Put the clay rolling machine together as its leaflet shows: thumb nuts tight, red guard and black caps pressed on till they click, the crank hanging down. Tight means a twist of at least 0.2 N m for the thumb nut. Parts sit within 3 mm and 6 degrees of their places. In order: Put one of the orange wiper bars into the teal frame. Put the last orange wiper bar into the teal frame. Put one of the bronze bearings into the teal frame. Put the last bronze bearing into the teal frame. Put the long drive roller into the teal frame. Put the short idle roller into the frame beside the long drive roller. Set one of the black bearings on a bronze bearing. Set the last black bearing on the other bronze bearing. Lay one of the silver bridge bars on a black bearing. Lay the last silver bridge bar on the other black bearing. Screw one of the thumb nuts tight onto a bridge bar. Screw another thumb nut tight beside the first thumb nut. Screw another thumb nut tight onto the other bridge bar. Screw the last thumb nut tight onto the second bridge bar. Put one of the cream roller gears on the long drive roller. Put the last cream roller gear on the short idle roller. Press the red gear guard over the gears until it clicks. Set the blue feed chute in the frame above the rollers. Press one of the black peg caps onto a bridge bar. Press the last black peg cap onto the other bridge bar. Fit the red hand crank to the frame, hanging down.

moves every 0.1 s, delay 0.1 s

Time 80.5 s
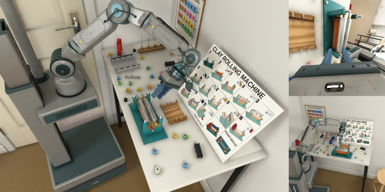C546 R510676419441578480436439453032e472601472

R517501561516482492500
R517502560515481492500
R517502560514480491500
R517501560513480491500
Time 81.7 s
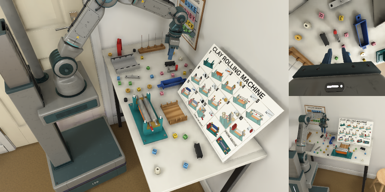C546 R532678497489599495501495400032e456590488

R506528517503488493500e501505508
R502520506
R500510500
hold
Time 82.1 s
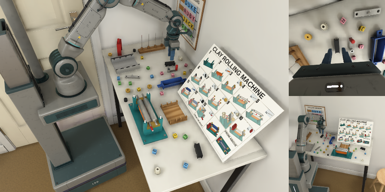C546 R535689507500600499519499402032e457593491

hold
hold
R499509500
R499518500
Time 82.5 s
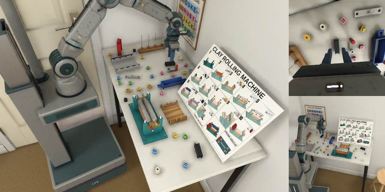C546 R535689507500600499519499402032e457593491

R499520500
R500514500
R500508500
R500504500
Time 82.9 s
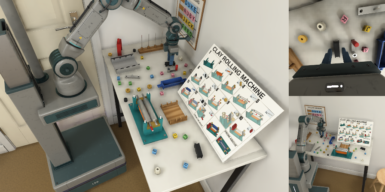C546 R535696507500600499519499402032e459595492

hold
hold
R500500500501500500468
hold
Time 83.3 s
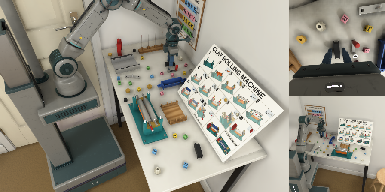C546 R535698507500600499519499402032e460595493

hold
hold
hold
hold
R500490499
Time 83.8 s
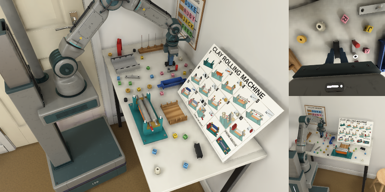C546 R535698507500600500519500402018e460595492

R499479498
R496465493
R494456488500499500500
R491449480500498500500
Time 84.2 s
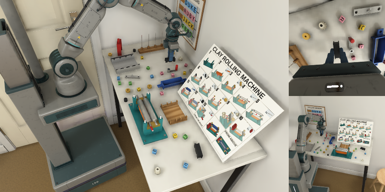C546 R534687505500600500519500402018e457592490

R488448474500497500500
R482456464500497501500
R477468454500497501500
R474481447
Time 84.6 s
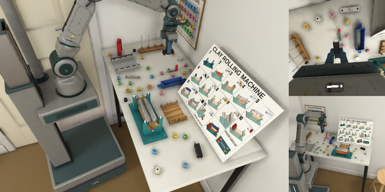C546 R527667492500600500523500403018e446581482

R473489444499498500500
R473495443499498500500
R473498443500498501500
R472499443500498501500
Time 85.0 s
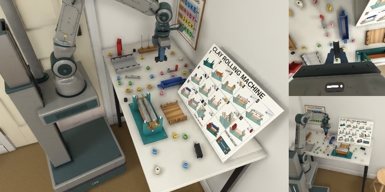C546 R516663468500600500526500403018e435574471

R472500443499498500500
R472500444499498500500
R473500443500498500500
R473500443500498500500
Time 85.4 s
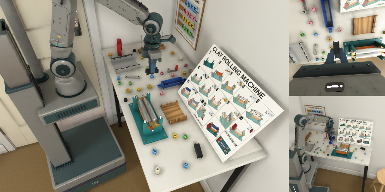C546 R504663444500600500529500404018e426570463

R474501446499498500500
R479511458499498501500
R487522472
R494524486
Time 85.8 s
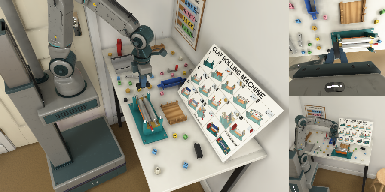C546 R494666423499600500532501405018e423569458

R498519496
R499510500
hold
R500500500
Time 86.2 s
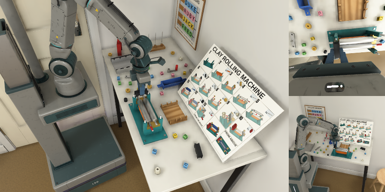C546 R493673421499600500532500405018e426570457

hold
hold
R500502500
R501504500500499499500
R501505500
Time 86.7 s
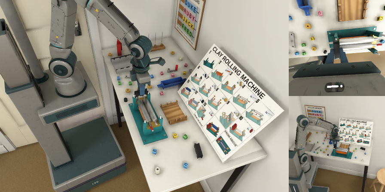C546 R493673421499600500532500405018e427570457

R500505500
R500505500
R500505500
R500505500
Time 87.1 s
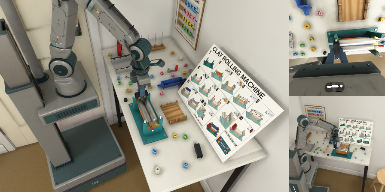C546 R493676421500600500533500406018e428570457

R500505500
R500505500
R500505500
R500505500
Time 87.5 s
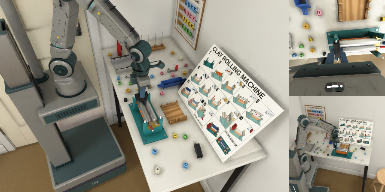C546 R493678421500600500533500406018e429571457

R500505500
R500505500
R500505500
hold
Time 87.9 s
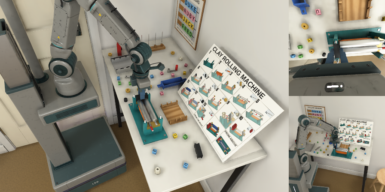C546 R493680421500600500533500406018e430571457

hold
R500501500500500500514
R500501500500500500509
hold
hold
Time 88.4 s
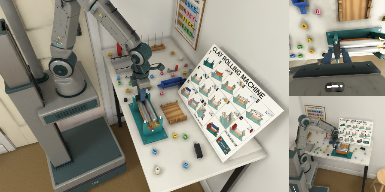C546 R493681421499600500533500406026e431571457

R500499500
R500492500
R500485500
R500485500
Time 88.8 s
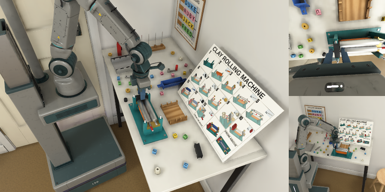C546 R493678421500600500533500406027e430571457

R500490500
hold
hold
hold
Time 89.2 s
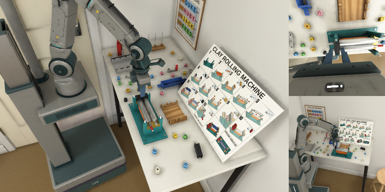C546 R493675421500600500533500406027e427570457

R506491494499494500506
R513484487498487500500
R525487475498482500500
R535494465497480500500
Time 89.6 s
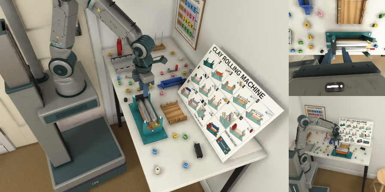C546 R497670417500600498545499410033e428571456

R542499459496478501500
R543500458496477501500e544522485
R543500458496477501500
R543501458496477501500
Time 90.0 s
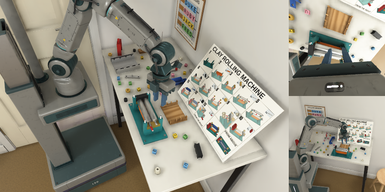C546 R515669400500600494571496430033e445578451

R542501458496477501500
R542500458496477502500
R543500458495477502500
R543504458495477502500
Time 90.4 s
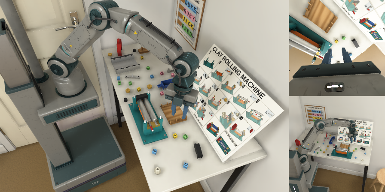C546 R533669382499599488591496459033e461591440

R539515461496475503500
R534527466495474503500
R525537476495476503500
R515539486496481503500
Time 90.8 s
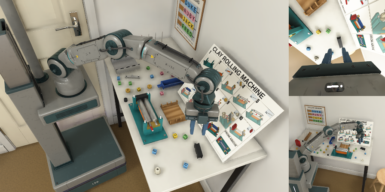C546 R549678366500598482600499495033e474613426

R507532493498489501500
R503520497
R501509500
hold
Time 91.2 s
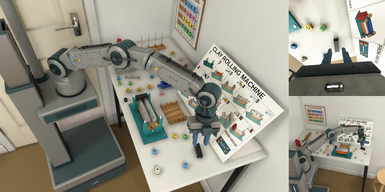C546 R552689364501598480600501508033e478622423

R500500500
hold
hold
hold
R500508499
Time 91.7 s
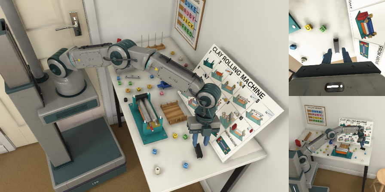C546 R552690364501598480600501508033e478622423

R500517497
R500519496
R500513497
R499507499
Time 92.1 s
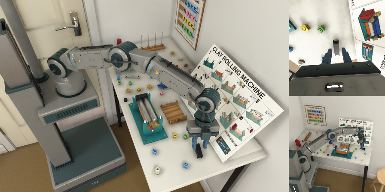C546 R552695363501598480600501508033e478625422

R499504500
R500501500
hold
hold
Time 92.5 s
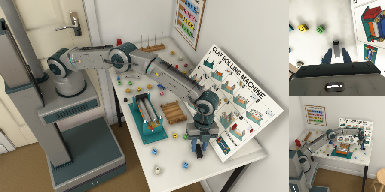C546 R552697362501598480600501508033e479625422

R500500500500500500467
hold
hold
hold
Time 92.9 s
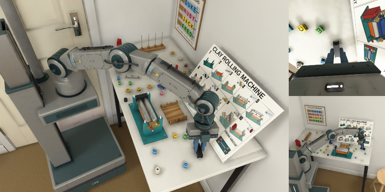C546 R552697362501598480600501508018e479625422

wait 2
R500490502
R499480504500502500500
R494468506501510500500
R488459507502519500500
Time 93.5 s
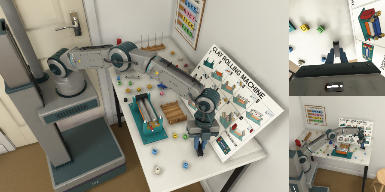C546 R552693363501598480600501507018e478624422

R483450508503527499500
R478447511503532500500
R468453516502535500500e487467518
R458463521501537501500
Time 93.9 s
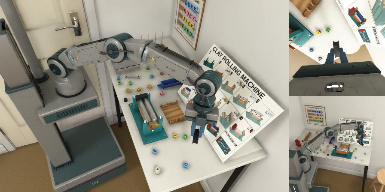C546 R545673367495599484596500471018e475615425

R449476525501535501500
R445488525500533502500
R443496526500532503500
R445501527499530503500
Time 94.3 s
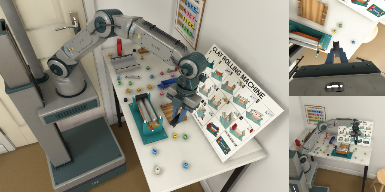C546 R525662376487599489568501427018e464595437

R458513520499526503500
R473523513499520502500
R488525506499512502500
R496519502
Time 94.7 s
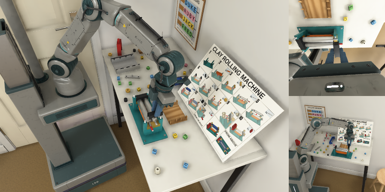C546 R507667385481598493536501407018e455586446

R499510501
R500504500
hold
hold
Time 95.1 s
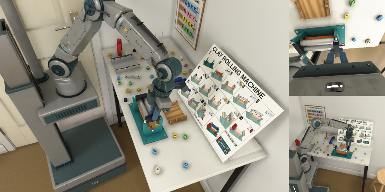C546 R505672385480598493532500405018e456586446

hold
R500502500
R500504500
R501505500
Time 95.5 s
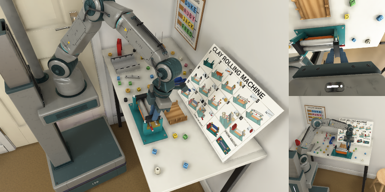C546 R505673385480598493532500405018e456587446

R500505500500500499500
R500505500
R500504500
R500505500
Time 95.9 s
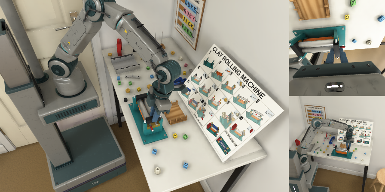C546 R506675385481598494532500405018e457587446

R500505500
R500505500
R500505500
R500505500
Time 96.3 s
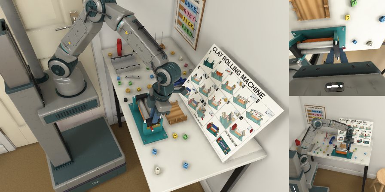C546 R506677385481598493532500405018e458587445

R500505500
R500505500
R500505500
hold
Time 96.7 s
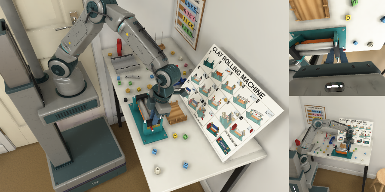C546 R506679385480598493532500405018e458588445

hold
R500501500500500500514
R500501500500500500509
hold
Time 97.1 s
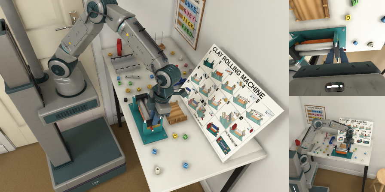C546 R506680385480598493532500405032e459588445

hold
hold
hold
R500499500
R501493500
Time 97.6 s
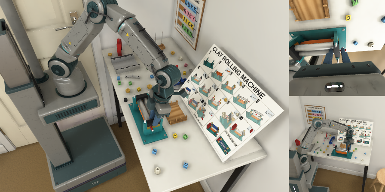C546 R506680385480598493532500405027e459588445

R503486501
R503486501
R502490501
R501494500
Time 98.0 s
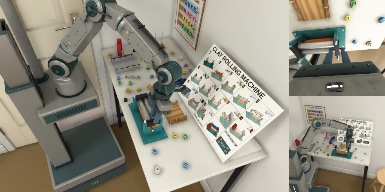C546 R507676385480598493532500405027e458588445

hold
hold
hold
R498492508500501499503
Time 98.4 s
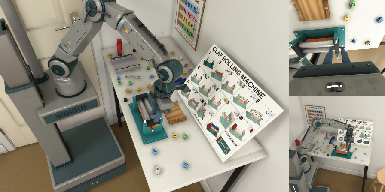C546 R507674385480598493532500405027e457587446

R495484519500503498500
R490486536500504497500
R486494550500505497500
R483498558501506497500
